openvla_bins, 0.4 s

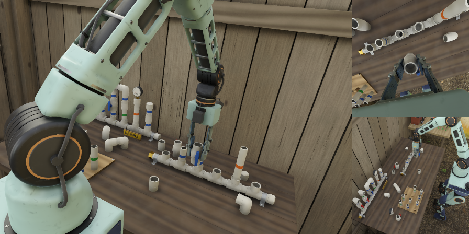R 75 124 800, -11 93 36, 85 28 -45, 40. Base. Camera 564, 12 -92 -37

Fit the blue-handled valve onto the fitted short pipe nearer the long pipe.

146 102 160 121 177 147 54 128 128 128
